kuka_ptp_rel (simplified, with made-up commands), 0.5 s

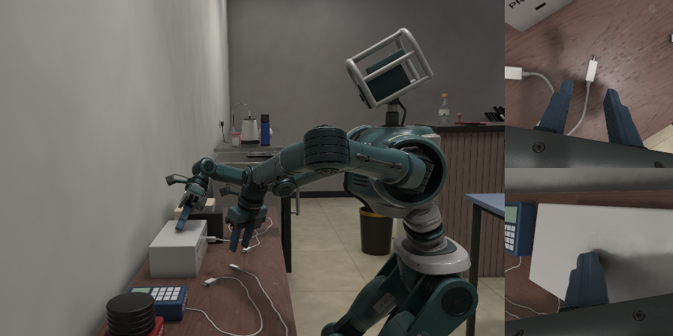R joints 67 3 -42 52 65 -71 13, 655 37 911, 29 62 -73, 39 -77 -50, 0. L joints 111 41 -119 111 -89 53 -155, 475 127 880, 25 -22 -94, -68 -73 -1, 35. Torso joints 319. Base. Camera 404 1290 1269, 3 -99 -15, -100 -2 -2

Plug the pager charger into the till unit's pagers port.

R: PTP_REL {A1 -0.02, A2 0.02, A3 -0.01, A4 0.06, A5 -0.01, A6 -0.01, A7 0.03}
L: PTP_REL {A1 -6.56, A2 -3.84, A3 -1.43, A4 -3.94, A5 -5.80, A6 -4.66, A7 3.27}
L: GRIP(24.4)
